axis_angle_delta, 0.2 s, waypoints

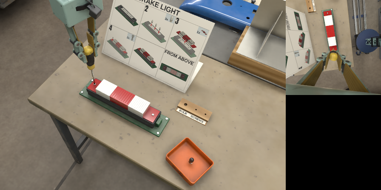R 720 -64 238, 0 -1 -100, -96 29 0, 31. Camera 286 -509 890, 49 26 -83, 51 -86 3

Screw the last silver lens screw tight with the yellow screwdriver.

position: 0.1 0.0 -0.2; rotation: 0.00 -0.01 -1.00 21.0; gripper: 2.3
